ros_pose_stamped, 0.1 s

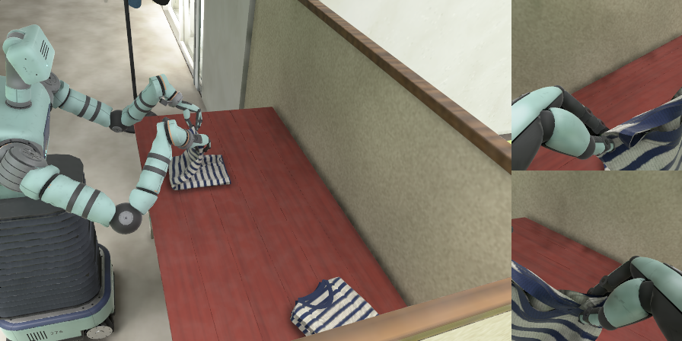R 621 -77 975, 14 42 -90, 99 0 15, 1, tips 11 28 106, 19 41 105, 4 42 106. L 625 57 972, 13 -42 -90, -99 1 -14, 0, tips 12 -29 106, 16 -42 105, 4 -41 107. Base. Camera 401 -1164 1818, 29 71 -64, 95 -28 11
right_pose: {position: {x: 0.6214, y: -0.0767, z: 0.9745}, orientation: {x: -0.678, y: -0.699, z: -0.205, w: 0.101}}
right_gripper: {position: 0.0015}
right_thumb: {thumb_x: 0.0114, thumb_y: 0.0278, thumb_z: 0.1058}
right_index: {index_x: 0.0192, index_y: 0.0415, index_z: 0.1053}
right_middle: {middle_x: 0.0036, middle_y: 0.0423, middle_z: 0.1063}
left_pose: {position: {x: 0.6250, y: 0.0573, z: 0.9723}, orientation: {x: 0.675, y: -0.702, z: 0.202, w: 0.103}}
left_gripper: {position: 0.0000}
left_thumb: {thumb_x: 0.0120, thumb_y: -0.0288, thumb_z: 0.1056}
left_index: {index_x: 0.0163, index_y: -0.0419, index_z: 0.1054}
left_middle: {middle_x: 0.0042, middle_y: -0.0410, middle_z: 0.1069}
base: {forward: 0.0000, left: 0.0000, turn_left: 0.000}

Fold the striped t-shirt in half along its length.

right_pose: {position: {x: 0.6229, y: -0.0766, z: 0.9724}, orientation: {x: -0.678, y: -0.699, z: -0.203, w: 0.102}}
right_gripper: {position: 0.0000}
right_thumb: {thumb_x: 0.0139, thumb_y: 0.0450, thumb_z: 0.1006}
right_index: {index_x: 0.0167, index_y: 0.0309, index_z: 0.1018}
right_middle: {middle_x: 0.0039, middle_y: 0.0366, middle_z: 0.1035}
left_pose: {position: {x: 0.6265, y: 0.0574, z: 0.9712}, orientation: {x: 0.675, y: -0.702, z: 0.202, w: 0.104}}
left_thumb: {thumb_x: 0.0137, thumb_y: -0.0445, thumb_z: 0.1007}
left_index: {index_x: 0.0163, index_y: -0.0326, index_z: 0.1017}
left_middle: {middle_x: 0.0042, middle_y: -0.0343, middle_z: 0.1033}
base: {forward: -0.0001, left: 0.0000, turn_left: 0.000}
